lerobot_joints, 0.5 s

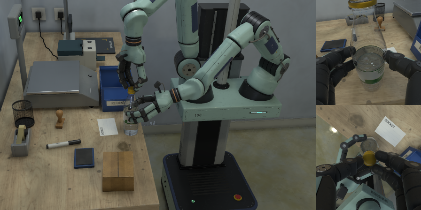R joints 94 -16 50 103 -27 87 75, 350 -522 231, 0 0 -100, -81 -59 -1, 18, tips 0 -21 176, 15 22 178, -15 18 177. L joints -57 61 0 93 109 33 -67, 351 -523 107, -4 -92 -39, -100 6 -3, 52, tips 0 40 176, 15 -34 178, -15 -35 178. Torso joints 471. Camera 1678 -685 965, -84 17 -52, 17 98 6
{"right_j1.pos": 94.1, "right_j2.pos": -15.8, "right_j3.pos": 49.9, "right_j4.pos": 103.4, "right_j5.pos": -27.3, "right_j6.pos": 86.6, "right_j7.pos": 75.4, "right_grip.pos": 12, "right_thumb_x.pos": 0.0, "right_thumb_y.pos": -20.6, "right_thumb_z.pos": 175.9, "right_index_x.pos": 15.2, "right_index_y.pos": 21.9, "right_index_z.pos": 178.3, "right_middle_x.pos": -15.2, "right_middle_y.pos": 18.0, "right_middle_z.pos": 177.4, "left_j1.pos": -57.5, "left_j2.pos": 60.5, "left_j3.pos": 0.0, "left_j4.pos": 92.8, "left_j5.pos": 109.3, "left_j6.pos": 33.4, "left_j7.pos": -66.6, "left_grip.pos": 34, "left_thumb_x.pos": 0.0, "left_thumb_y.pos": 40.4, "left_thumb_z.pos": 176.1, "left_index_x.pos": 15.2, "left_index_y.pos": -33.9, "left_index_z.pos": 178.1, "left_middle_x.pos": -15.2, "left_middle_y.pos": -35.0, "left_middle_z.pos": 177.6, "t1.pos": 471.5}

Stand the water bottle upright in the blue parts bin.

{"right_j1.pos": 94.2, "right_j2.pos": -15.5, "right_j3.pos": 50.2, "right_j4.pos": 103.9, "right_j5.pos": -27.2, "right_j6.pos": 85.6, "right_j7.pos": 76.0, "right_grip.pos": 2, "right_thumb_x.pos": 0.0, "right_thumb_y.pos": -17.4, "right_thumb_z.pos": 174.8, "right_index_x.pos": 15.2, "right_index_y.pos": 16.8, "right_index_z.pos": 176.9, "right_middle_x.pos": -15.2, "right_middle_y.pos": 15.6, "right_middle_z.pos": 177.0, "left_j1.pos": -57.6, "left_j2.pos": 60.6, "left_j3.pos": -0.1, "left_j4.pos": 92.7, "left_j5.pos": 109.5, "left_j6.pos": 33.4, "left_j7.pos": -66.8, "left_grip.pos": 25, "left_thumb_x.pos": 0.0, "left_thumb_y.pos": 19.0, "left_thumb_z.pos": 171.1, "left_index_x.pos": 15.2, "left_index_y.pos": -18.0, "left_index_z.pos": 173.9, "left_middle_x.pos": -15.2, "left_middle_y.pos": -17.8, "left_middle_z.pos": 173.5, "t1.pos": 471.3}
